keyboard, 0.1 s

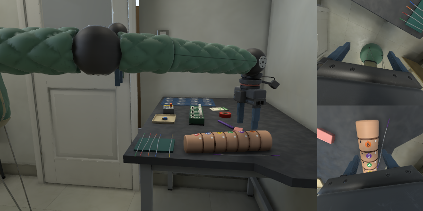R 306 234 788, 0 100 0, 29 0 -96, 66. L -176 122 1052, 0 100 0, 6 0 -100, 110. Camera 1112, 0 21 98, 100 0 0

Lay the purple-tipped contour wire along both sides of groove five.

R> d1 f1 s4 q8 x11
